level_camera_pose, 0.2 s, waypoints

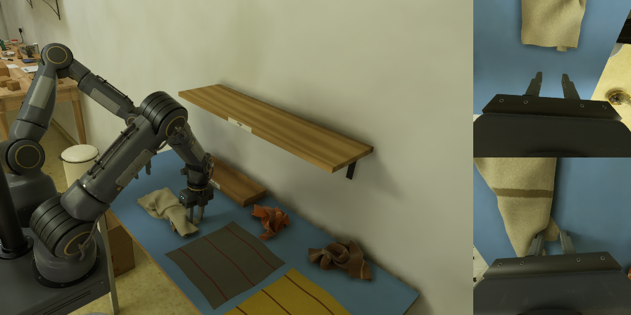R -100 769 956, -5 100 -4, 75 7 66, 32. L -319 705 1131, 0 100 0, -75 0 -66, 40. Base. Camera 784, 3 48 88, 100 -6 0
R475692489495600496575507566032 L420676533500600500425500434040 B500500500

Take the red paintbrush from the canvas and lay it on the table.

R474693488495600496575507566039
